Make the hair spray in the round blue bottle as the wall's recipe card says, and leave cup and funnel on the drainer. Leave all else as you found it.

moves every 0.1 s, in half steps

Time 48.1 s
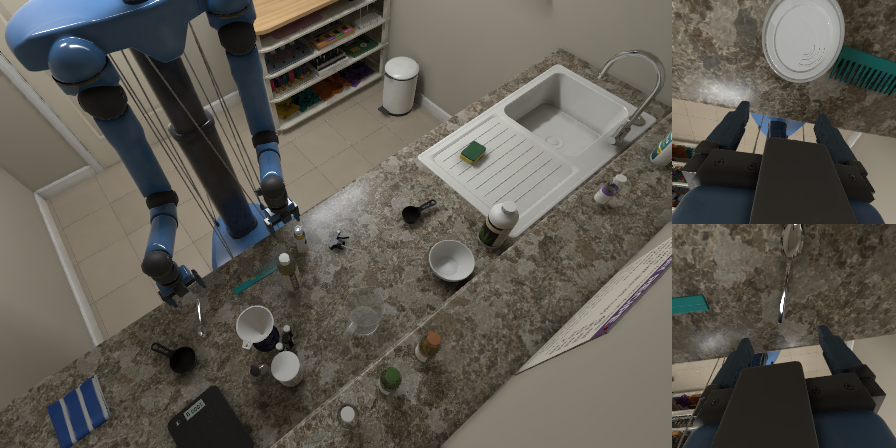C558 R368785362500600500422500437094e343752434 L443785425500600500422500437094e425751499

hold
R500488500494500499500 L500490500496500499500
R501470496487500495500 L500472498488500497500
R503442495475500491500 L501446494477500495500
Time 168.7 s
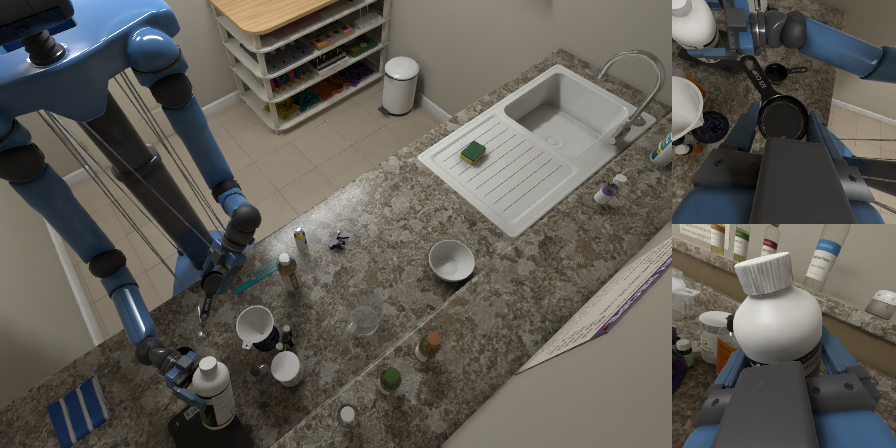C558 R414757285590498456461452421089e314751375 L403745354448564444426500568067e396753443

L556456499498494499500
L555460496500494500500
L555468489500494500500
L553474482500494500500
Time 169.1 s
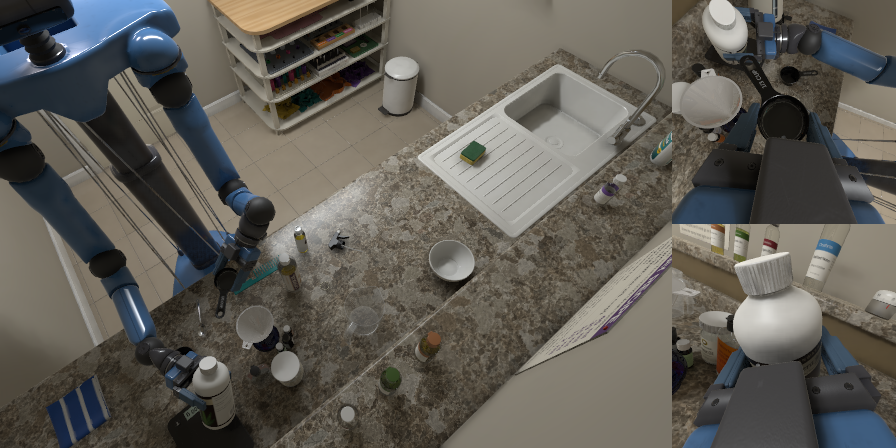C558 R414757285590498456461452421089e314751375 L415737352451564441423500564067e404748438

L551482475500492500500
L550490470500490500500
L550498462500490500500
L549504457498490499500
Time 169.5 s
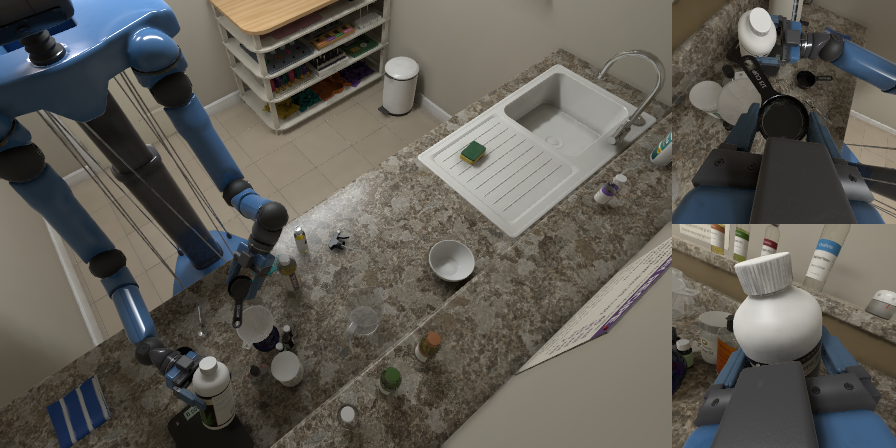C558 R414757285590498456461452421089e314751375 L427736344454564438419499559067e410743433

L546512452498488499500
L545516446500488500500
L544518443500488500500
L542516449500490497500
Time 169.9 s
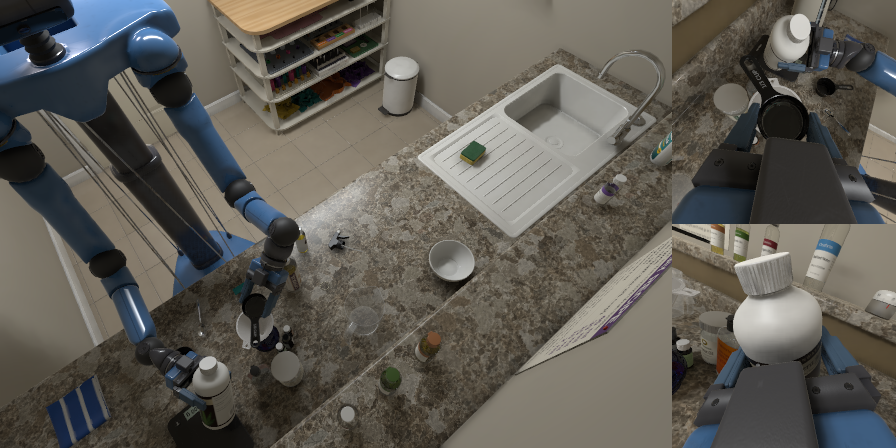C558 R414758285590498456461452421089e314751375 L437740332460564435415499552067e414737428

L524510471500494497500
L507502490498496499500
hold
hold
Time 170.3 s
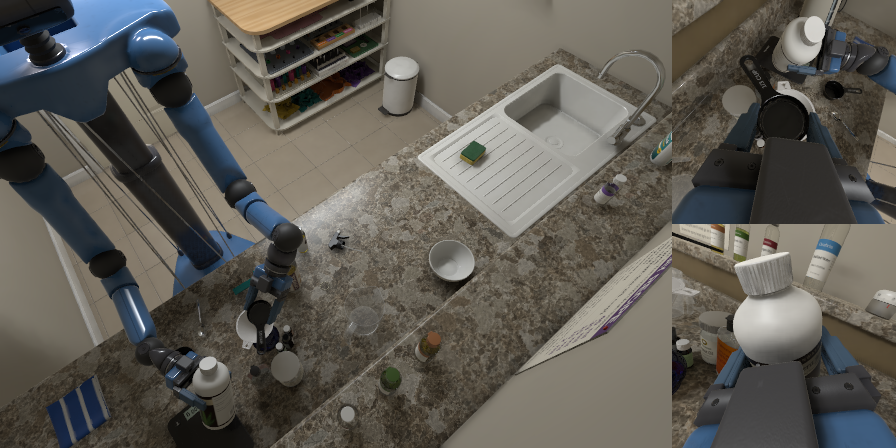C558 R414758285590498456461452421089e314751375 L439741330462564434414500550067e415735426

hold
hold
hold
hold
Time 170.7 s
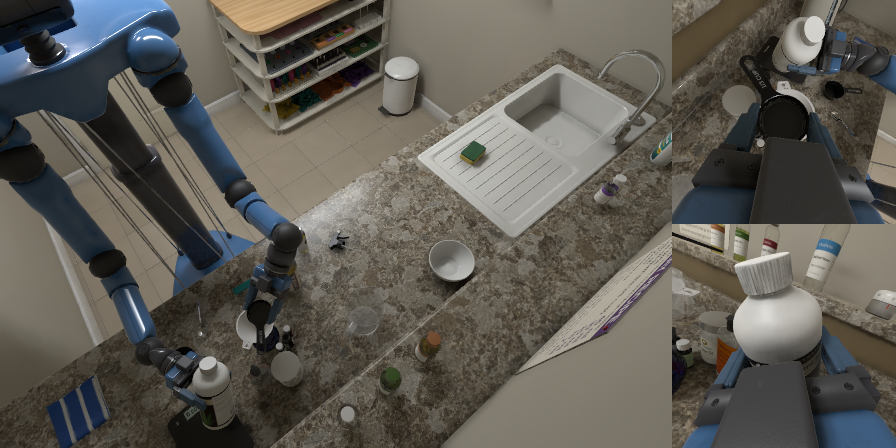C558 R414758285590498456461452421089e314751375 L439741330462564434413500550067e415735426

hold
hold
hold
L507500490500498493500
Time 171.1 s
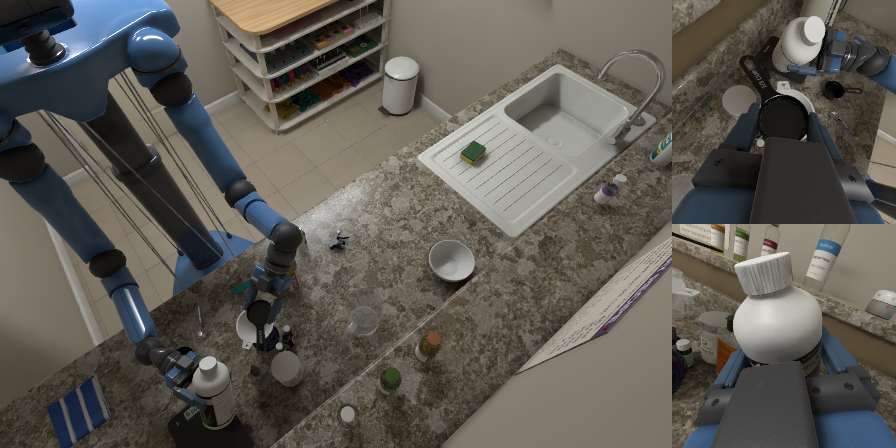C558 R414757285590498456461452421089e314751375 L439741329462565434413501550067e415735426

L514502481503496482500
L511496485505498474500
L504494495504500468500
L499492502505500466500
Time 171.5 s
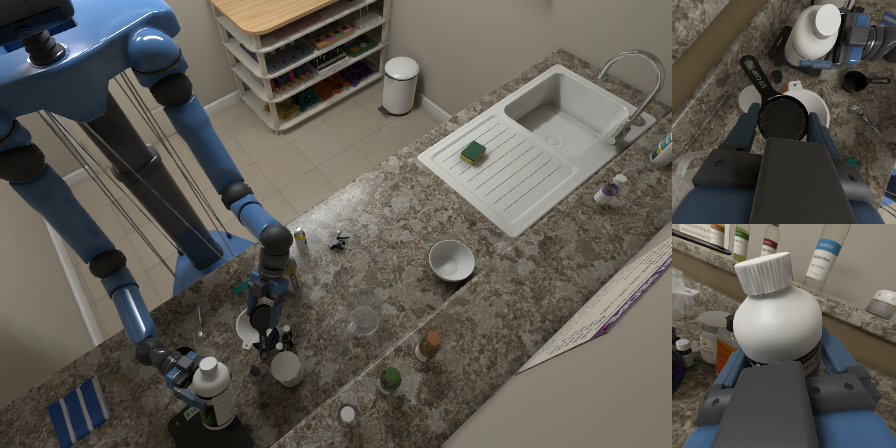C558 R414758285590498456461452421089e314751375 L442741326475572435414515549067e413733423

L498492503506500465500
L498490503505500466500
L499492502505500466500
L499494502505500466500
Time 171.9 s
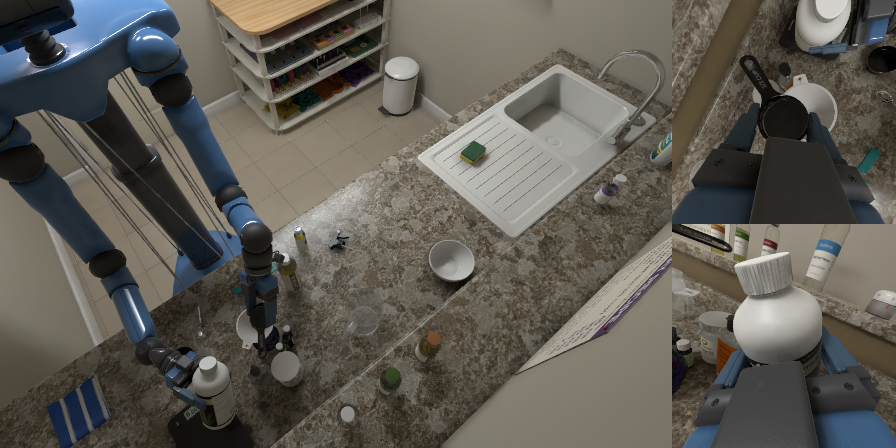C558 R414757285590498456461452421089e314751375 L441739327497579439422537550067e408735421

L497494500504500468500
L496494499505500469500
L494494501505500469500
L493496502505500469500
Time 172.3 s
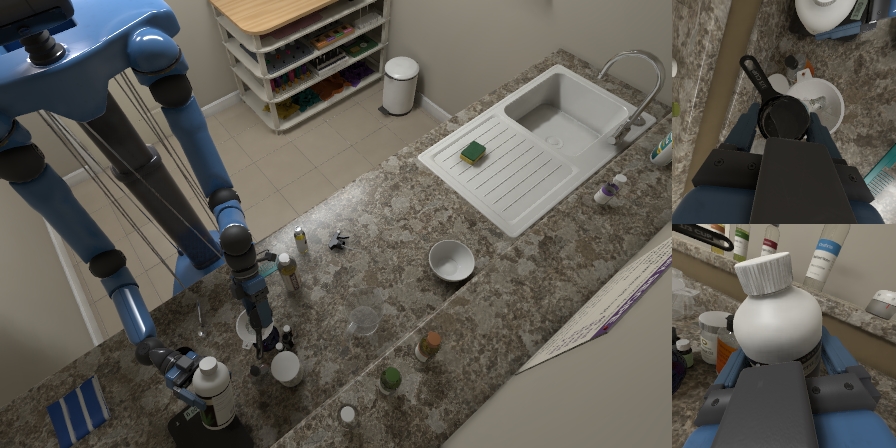C558 R414758285590498456461452421089e314751375 L441739327516579442433552552067e403737420

L496496502504498471500
L496496502504498471500
L494496501504500468500
L493496500504500468500
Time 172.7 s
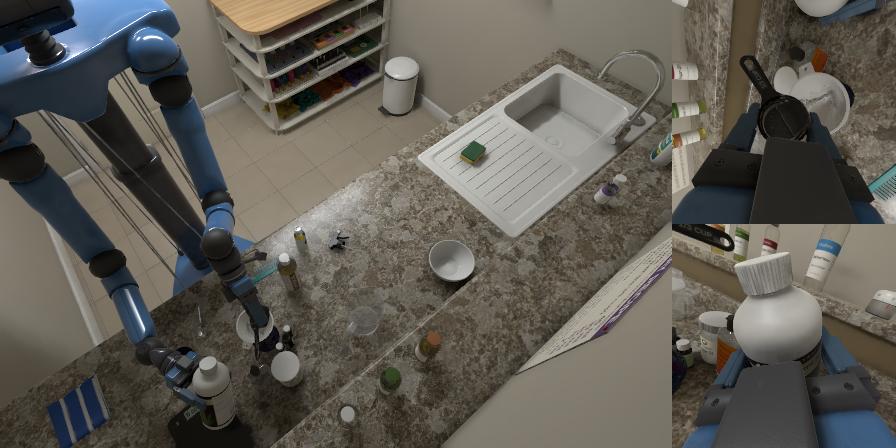C558 R414758285590498456461452421089e314751375 L440738326535575444446565554067e396739420

L493498500505500469500
L492498501505500469500
L492498501504500468500
L492498501504500468500
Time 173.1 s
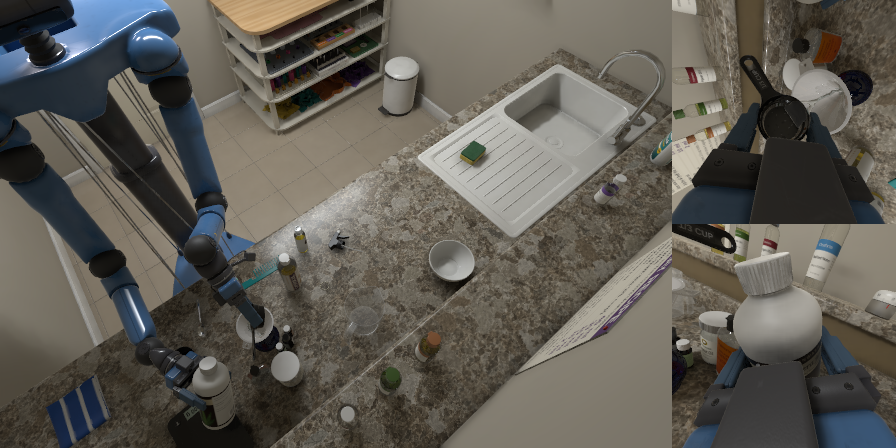C558 R414758285590498456461452421089e314751375 L438738326552567447463574557067e390742422

L490498500505500466500
L490500500505500466500
L490500500505500466500
L490498500505500466500
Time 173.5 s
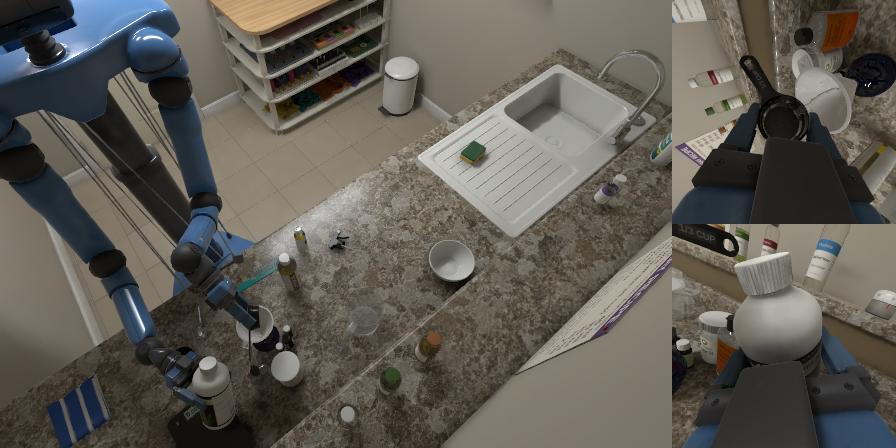C558 R414757285590498456461452421089e314751375 L436738326567554449483578560067e384745424

L489498502506500465500
L487496501504500464500
L487498501506500462500
L487496501506498462500
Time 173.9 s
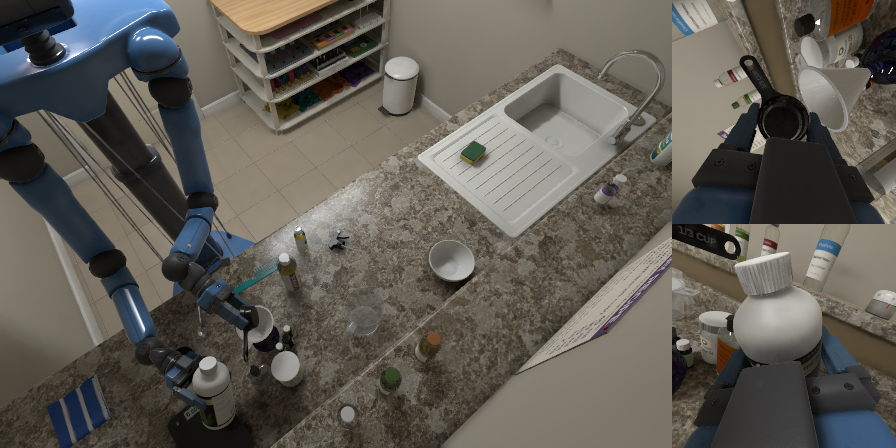C558 R414757285590498456461452421089e314751375 L434738326580535451505577563067e380748427

L486496499504500464500
L488498499504500471500
L494498501503500480500
L496496502
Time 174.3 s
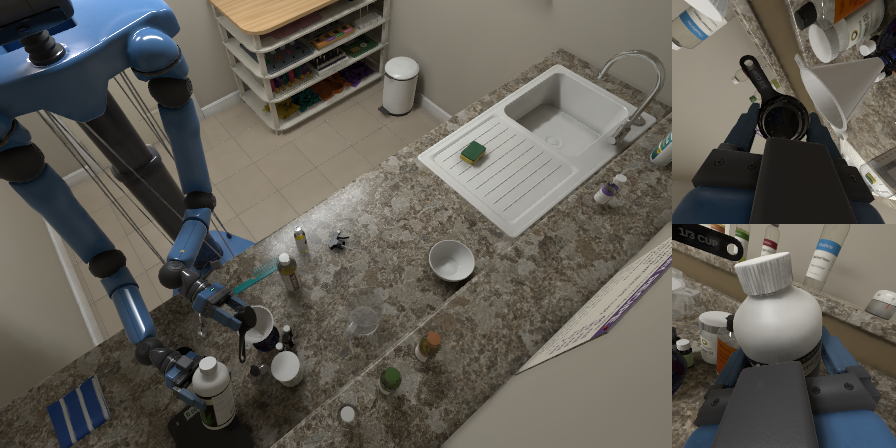C558 R414758285590498456461452421089e314751375 L432738325585520452520573566067e377749430

L499498502500500497500
L499498502
hold
hold
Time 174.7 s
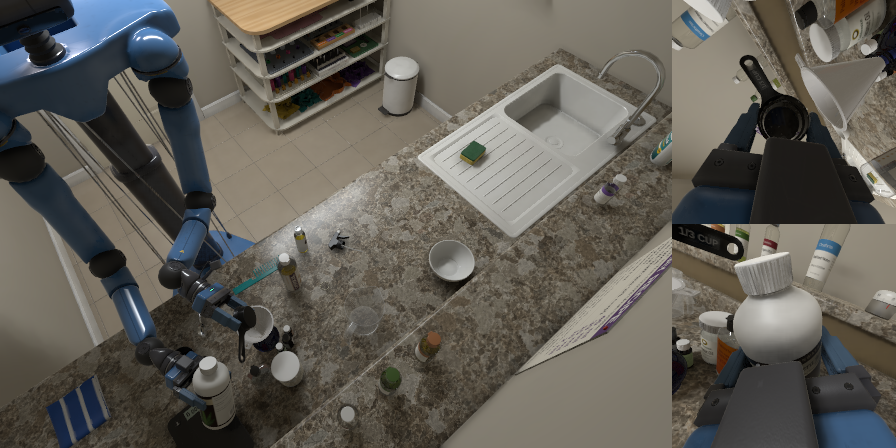C558 R414758285590498456461452421089e314751375 L432737325586520452520573565067e377749430

hold
hold
hold
hold
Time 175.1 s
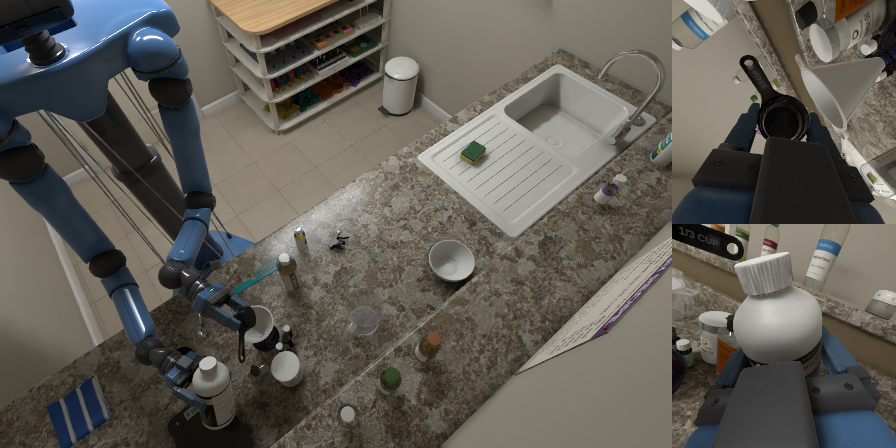C558 R414758285590498456461452421089e314751375 L432737325586520452520573565067e377749430

hold
L503500502499500512500
L509500504495500526500
L516500505492500544500
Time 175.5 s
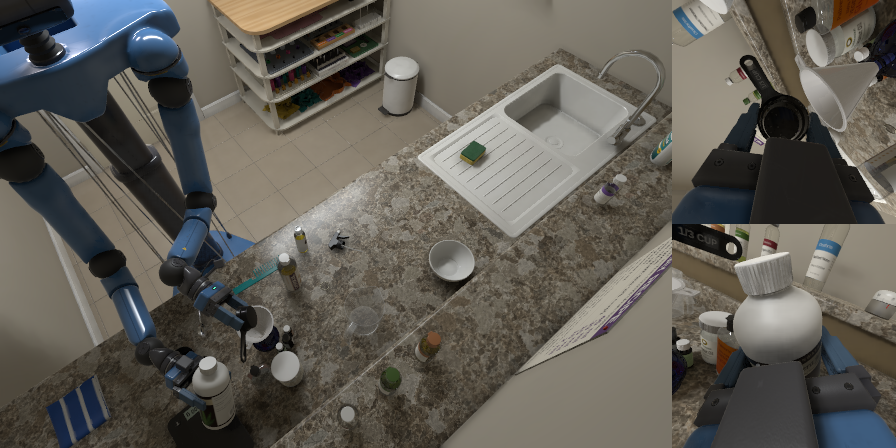C558 R414757285590498456461452421089e314751375 L433738326582530452509577564067e378749429

L521504505490500557500
L519502504491500563500
L519500504491500566500
L516498505490500567500
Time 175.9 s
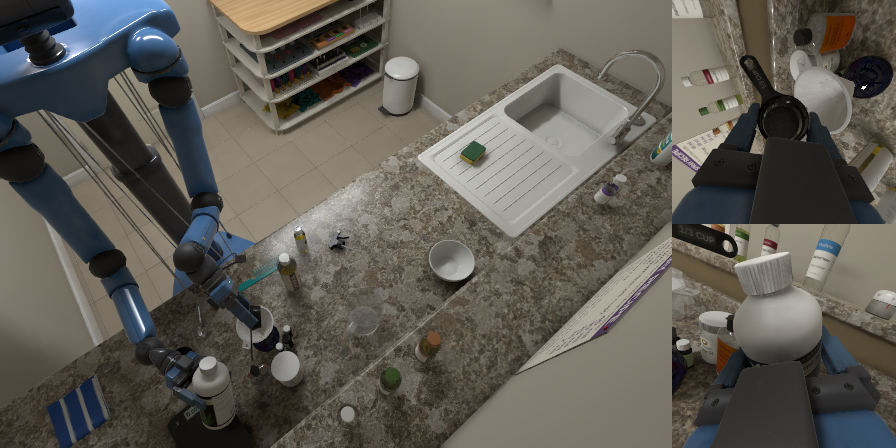C558 R414758285590498456461452421089e314751375 L438738326560562448471576558067e385745424

L515496503489500566500
L512498504489500566500
L510502503490502567500
L509504504490502567500
